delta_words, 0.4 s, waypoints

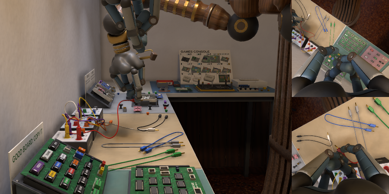R -38 229 1222, 24 96 12, -87 27 -41, 0, tips 0 20 148, 13 0 176, 0 -24 107, -13 1 176. L -11 16 811, 21 93 31, 97 -15 -19, 0, tips 0 -20 151, 20 0 179, 0 24 107, -20 0 179. Base. Camera 383, 0 18 98, 100 0 0

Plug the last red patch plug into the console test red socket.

R left 26 up 18 near 8 tipnear 4 cw 13 tipleft 11t500506494i488500492m500498505r512500492 L right 0t500494491i501500500m500501506r500500499 B500500500
